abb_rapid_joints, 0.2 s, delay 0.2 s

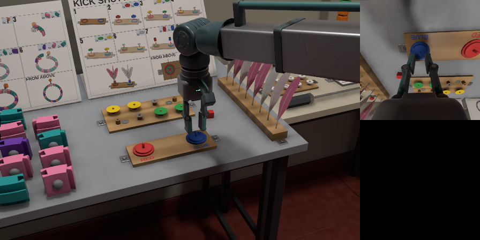R joints -25 80 160 110 0 -80 25, 698 308 46, -1 0 -100, 0 100 0, 23. Torso joints 691. Base. Camera -84 603 585, 81 -26 -53, -33 -94 -3
MoveAbsJ [-25.4,79.9,160.1,110.3,0.1,-80.2,25.3], vmax, fine, tool0;
g_MoveTo 23.3;
Set_torso [691.4];
Set_base [0.0,0.0,0.0];

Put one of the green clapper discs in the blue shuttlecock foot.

MoveAbsJ [-21.9,81.2,201.3,152.7,-0.1,-81.0,21.8], vmax, fine, tool0;
g_MoveTo 49.8;
Set_base [-0.1,0.0,0.0];
